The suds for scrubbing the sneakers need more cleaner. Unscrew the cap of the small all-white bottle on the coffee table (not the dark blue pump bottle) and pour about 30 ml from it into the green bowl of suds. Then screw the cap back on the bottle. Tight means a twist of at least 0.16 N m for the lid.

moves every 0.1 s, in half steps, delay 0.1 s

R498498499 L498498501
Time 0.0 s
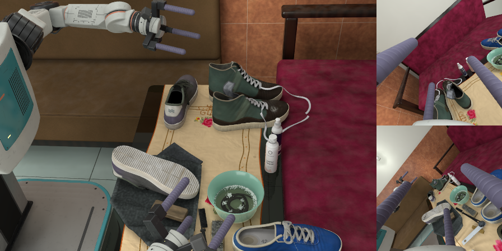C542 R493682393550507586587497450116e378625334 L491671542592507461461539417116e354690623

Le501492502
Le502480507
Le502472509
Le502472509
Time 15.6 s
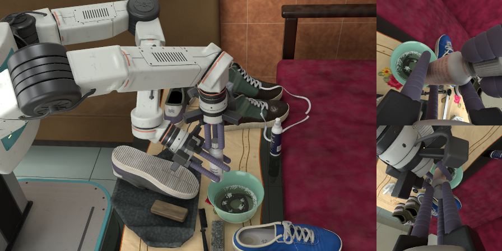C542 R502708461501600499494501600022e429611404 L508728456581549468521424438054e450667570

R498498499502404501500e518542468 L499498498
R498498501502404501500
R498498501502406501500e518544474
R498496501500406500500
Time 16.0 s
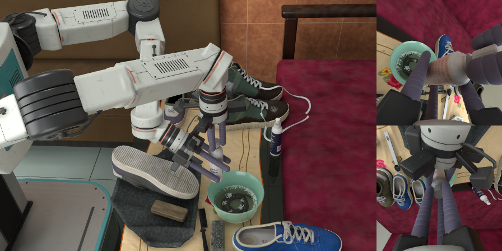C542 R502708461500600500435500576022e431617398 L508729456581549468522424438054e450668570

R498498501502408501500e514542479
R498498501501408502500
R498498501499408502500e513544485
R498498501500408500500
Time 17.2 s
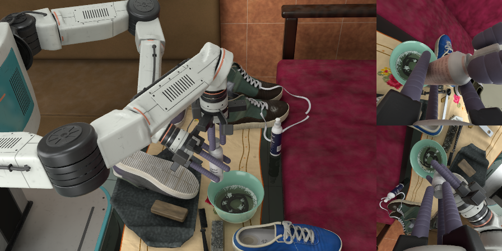C542 R502708462500600500464499407022e437640388 L508728456581549468521424439054e450668570

hold
R498498501500498500500
hold
hold
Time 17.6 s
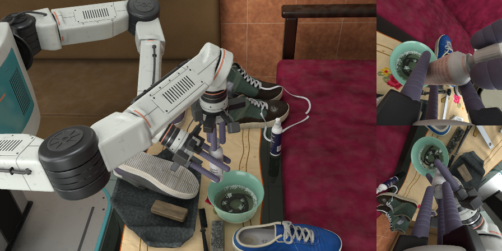C542 R502708461500600500477499403022e437641388 L508728456581549468521424438054e450667570

R498498499500472500500e504520501
R498496499500434500500
R498496499500416500500e506538500
R498496499500412500500
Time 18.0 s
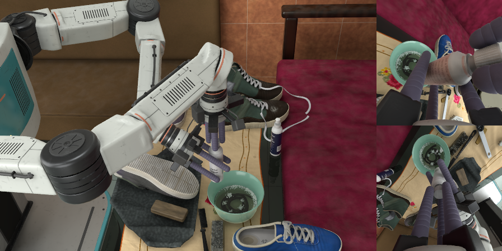C542 R502708462500600499509499400022e437646387 L508728456581549468521424438054e450667570

R498498499500418500500
R498490499500452500500e505520506
R498480499500484500500 L499498502
R498468499 L501496504505502497500
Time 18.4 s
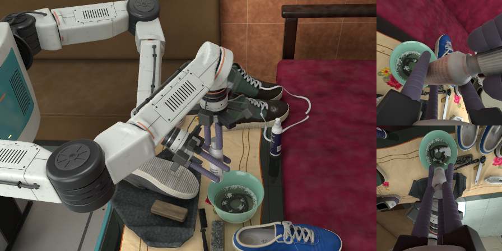C542 R502706462500600499553500415022e438649387 L508729456581549468521424438054e450667570

R496460501501500496500 L506496508512506495500
R488452497504502485500 L513498512519510493500
R479452492509502476500 L520498516524514490500
R467460486510500472500e469506427 L524498517528518489500
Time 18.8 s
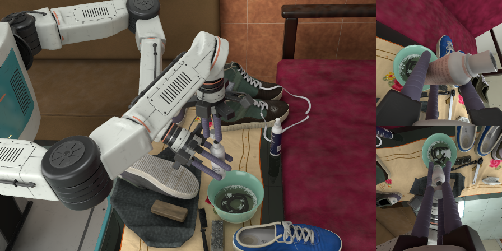C542 R501699462505600501553498416022e436645384 L510729458581549468516429431054e450665570

R455474483511500470500 L527500520530518490500
R451484482511500470500 L528500519529518487500
R451488484510500472500 L529500517529518487500
R451492484510500472500e457530431 L529504517531518488500
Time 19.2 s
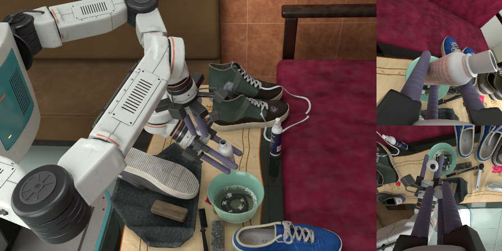C542 R491692458531595510552492415022e426647363 L517729462581548468498448415054e449659572

R451496484510500472500 L529506517530516490500
R451498482510500472500 L531504515529516487500
R454498485510500474500 L529506515529518487500
R464498487508500479500 L527508514531518488500
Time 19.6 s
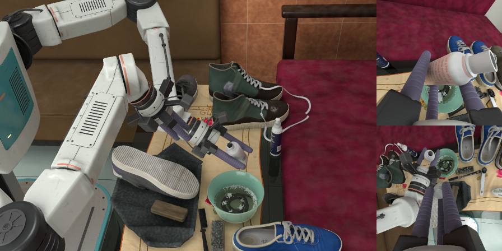C542 R482692454549586516550488414022e418652353 L523730465582548468484466407054e450655571

R471500492504498485500 L527510514530518490500
R481500494503498488500 L528510512528518489500
R488498497502500494500 L526510512529518487500
R494498498 L522512509531518488500
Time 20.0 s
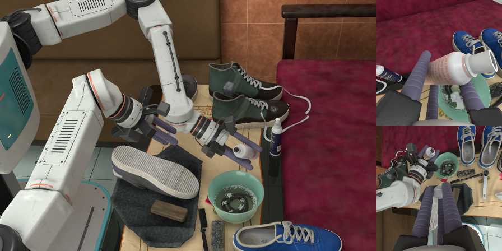C542 R475692452560578520549485414022e411655346 L530733468581549468468490406054e450651569

L521514508531518488500
L519514506531518488500
R498498501501500498500 L515516504531518488500
L512514503528516489500
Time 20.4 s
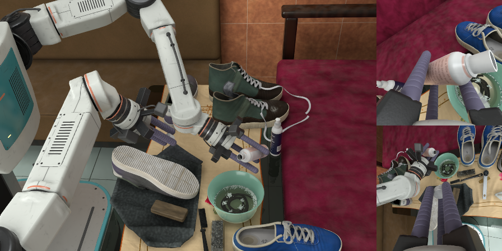C542 R475692452560577520548485414022e410655345 L535737470581548467456515412054e452649564

R498498499 L510512503524514490500
L504508501519510493500
L501504502512506495500
L500500500
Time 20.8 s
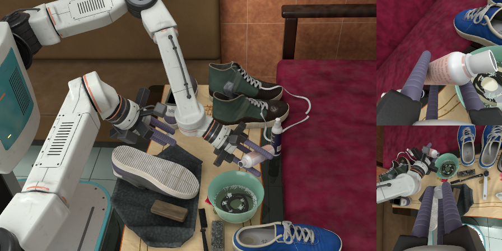C542 R475692452561577520548485414022e410655345 L538740470581549468448535422054e453646559

hold
hold
hold
hold
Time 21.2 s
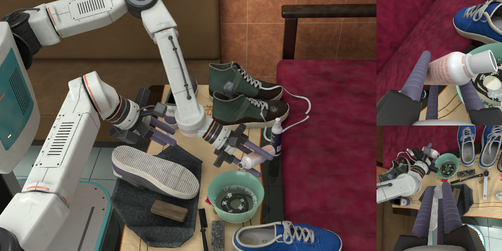C542 R475692452561577520548485414022e410655345 L538740470581549468448537423054e453646559

hold
hold
hold
hold
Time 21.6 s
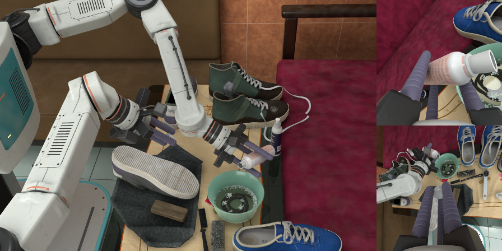C542 R475692452561577520548485414022e410655345 L538740470581549468448536423054e453646559

L502502501509506496500
L504508499517510492500
L504510499521512492500e506496471
L505510497521512492500e505490468
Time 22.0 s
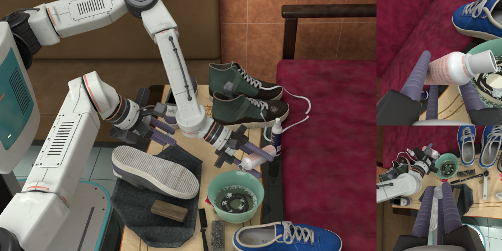C542 R475692452561577520548485414022e410655345 L538741470581548468446543428054e453646558

L505508497521512492500
L503504497521512492500
L503494497521512492500
L503488497521512493500
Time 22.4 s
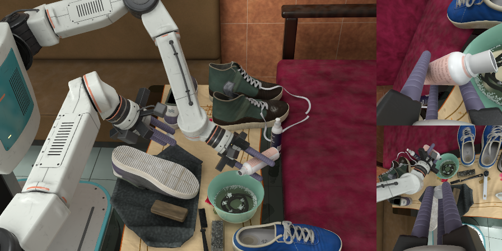C542 R475692452561577520548485414022e410655345 L540744469581548468443559443054e454642550

L502490499512508495500
hold
L499498502500500500500
hold
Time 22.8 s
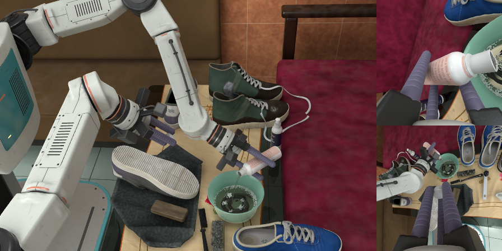C542 R475692452561577520548485414022e410655345 L540743469581548468442565451054e454641549

L498496499
hold
hold
hold
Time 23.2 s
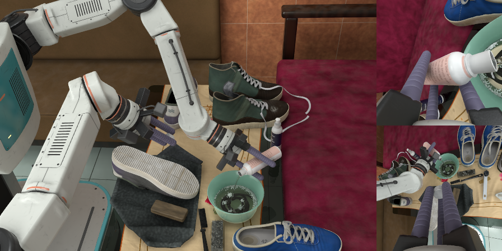C542 R475692452561577520548485414022e410655345 L540743469581549468442564451054e454641549

hold
hold
hold
hold
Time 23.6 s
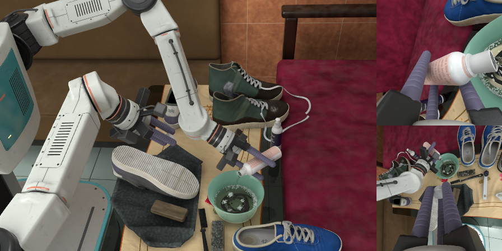C542 R475692452561577520548485414022e410655345 L540742469581549468442564451054e454641549

hold
hold
hold
hold
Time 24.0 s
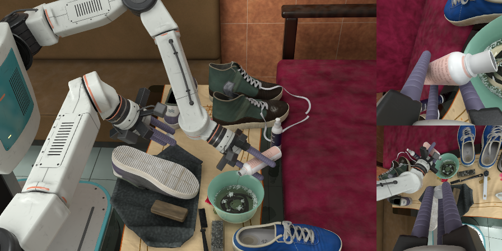C542 R475692452561577520548485414022e410655345 L540743469581549468442564450053e454641549

hold
hold
hold
hold
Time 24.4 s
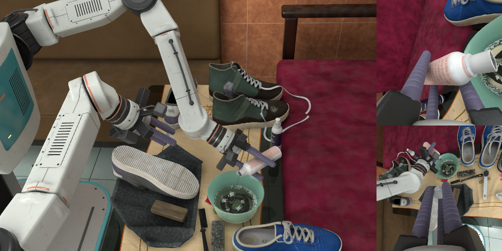C542 R475692452561577520548485414022e410655345 L540743469581549468442564450053e454641549

hold
hold
L497504503491494504500
L494508505481488507500
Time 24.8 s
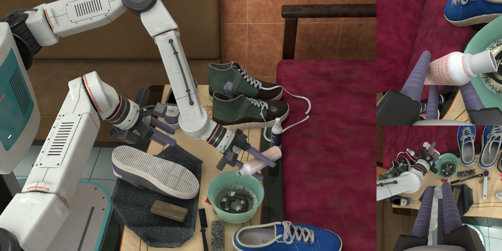C542 R475692452561577520548485414022e410655345 L540743469581549468442564450053e454641549

L492502506479488508500
L492494506479488508500
L493488504479488507500
L493486502479488507500
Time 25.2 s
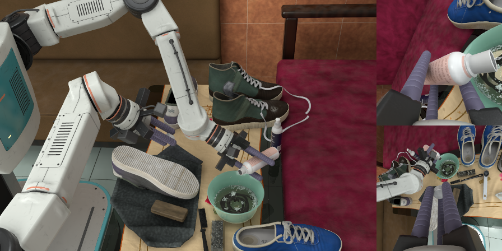C542 R475692452561577520548485414022e410655345 L539743470581549468444551435053e454645555

L491484502479488508500
L491484502481490507500
L496490501489494503500
L500496500496498501500
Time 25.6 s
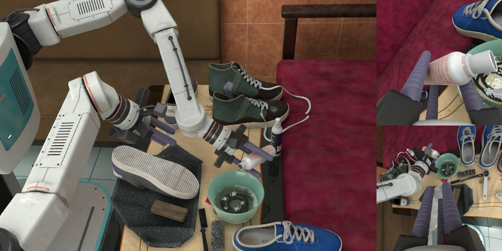C542 R475692452561577520548485414022e410655345 L538740470581549468447537424053e453646559

L499498502
hold
hold
hold
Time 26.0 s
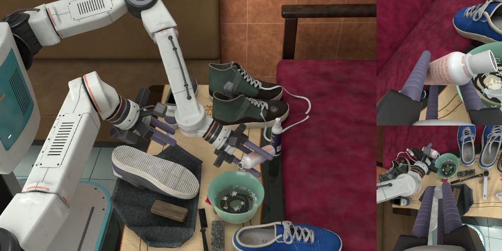C542 R475692452561577520548485414022e410655345 L538740470581548467447536423053e453646559

hold
hold
hold
hold
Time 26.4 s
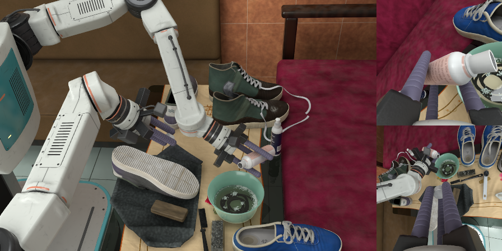C542 R475692452561577520548485414022e410655345 L538740470581549467447537423053e453646559

L502502499509506496500
L504510499521512492500
L505514497524514490500
L505512497524514490500
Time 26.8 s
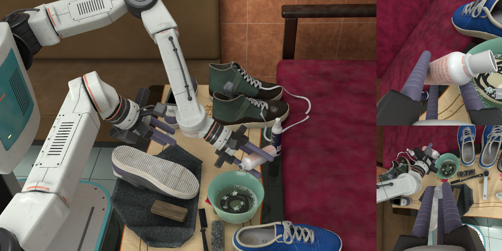C542 R475692452561577520548485414022e410655345 L539742470581548467445544429053e453645557

L507504498524514490500
L506496495526514491500
L504488495526514491500
L504484495524514490500
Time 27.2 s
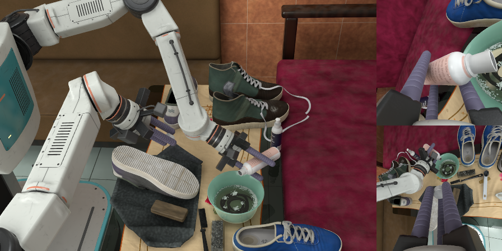C542 R475692452561577520548485414022e410655345 L540743469581549468442560445053e454643551

L501488498514508494500
hold
hold
hold
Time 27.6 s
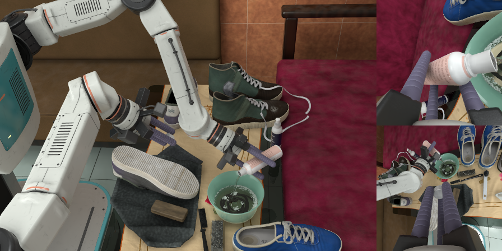C542 R475692452561577520548485414022e410655345 L541741469581548468442568456053e454639548

hold
hold
hold
L500498500
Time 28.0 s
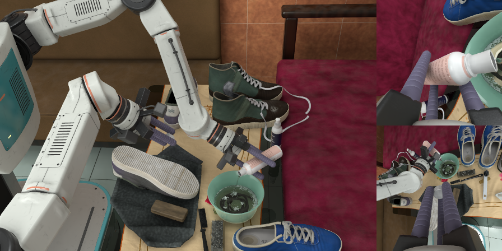C542 R475692452561577520548485414022e410655345 L541741469581548468442568456053e454639548

hold
hold
hold
hold
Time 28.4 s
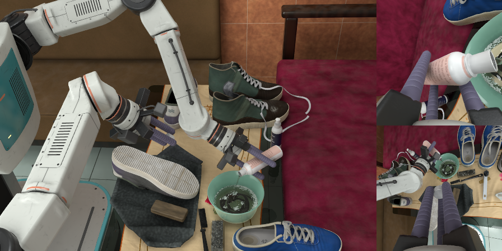C542 R475692452561577520548485414022e410655345 L541741468581548468442568456053e454639547

hold
hold
hold
hold
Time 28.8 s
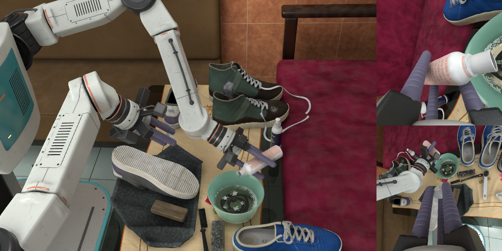C542 R475692452561577520548485414022e410655345 L541741468581548468442568456053e454639547

hold
hold
hold
hold
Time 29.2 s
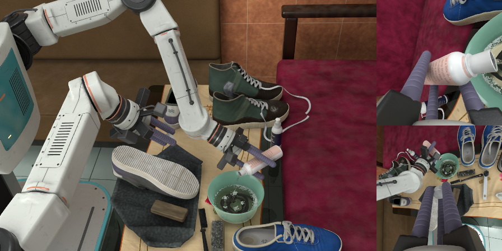C542 R475692452561577520548485414022e410655345 L541741468581548468442568456053e454639547

hold
L498498501
L495504503490494505500
L494510507479488508500
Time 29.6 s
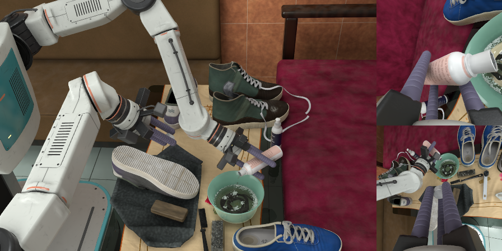C542 R475692452561577520548485414022e410655345 L541741468581548468442568456053e454639547

L493510508474486509500
L492502506474486509500
L491492504474484509500
L491484504474486509500
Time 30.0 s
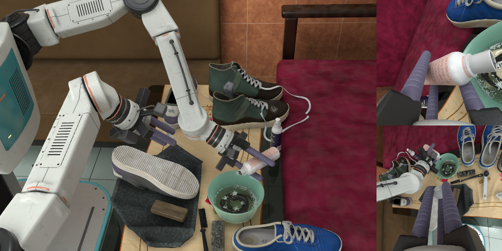C542 R475692452561577520548485414022e410655345 L540744470581549468443555439053e454644553

L491482504476486510500e496506520
L493484502479488508500e498506514
L496488501486492504500
L498494501
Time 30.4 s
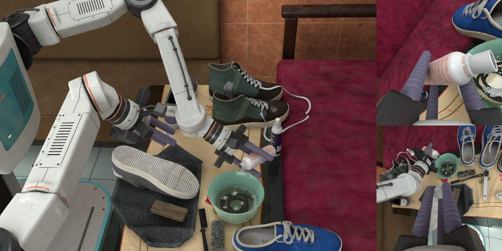C542 R475692452561577520548485414022e410655345 L538741470581549468447538425053e453646558

hold
hold
hold
hold
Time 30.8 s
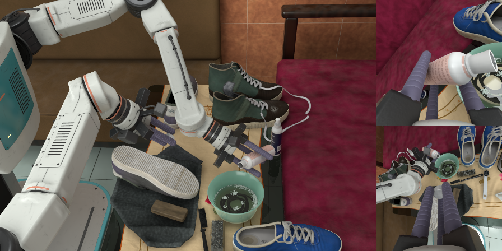C542 R475692452561577520548485414022e410655345 L538740470581549468448536423053e453646559

hold
hold
hold
hold
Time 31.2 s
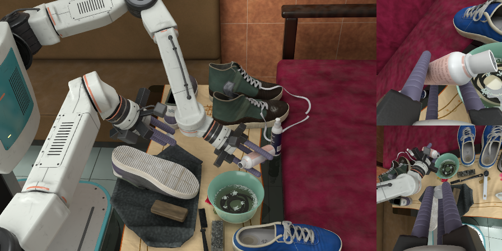C542 R475692452561577520548485414022e410655345 L538740470581549468448536423053e453646559

hold
hold
hold
hold
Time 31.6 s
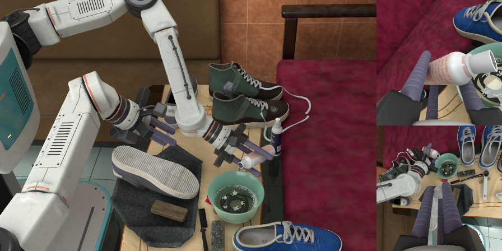C542 R475692452561577520548485414022e410655345 L538740470581549468448536423053e453646559

hold
hold
hold
hold
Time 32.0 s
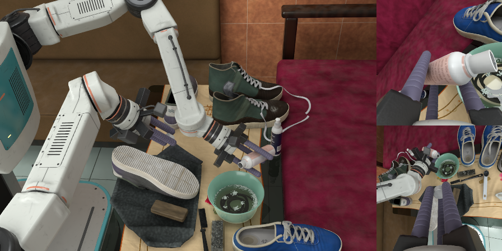C542 R475692452561577520548485414022e410655345 L538740470581549468448536423053e453646559

hold
hold
hold
hold
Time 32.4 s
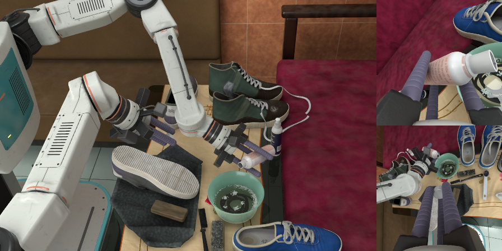C542 R475692452561577520548485414022e410655345 L538740470581549468448536423053e453646559

hold
hold
hold
hold
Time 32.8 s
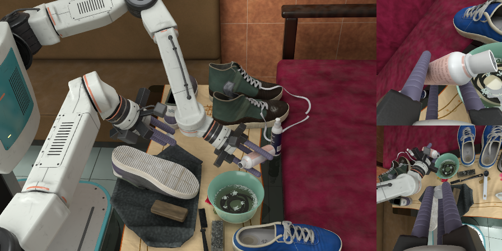C542 R475692452561577520548485414022e410655345 L538740470581549468448536423053e453646559

hold
hold
hold
hold
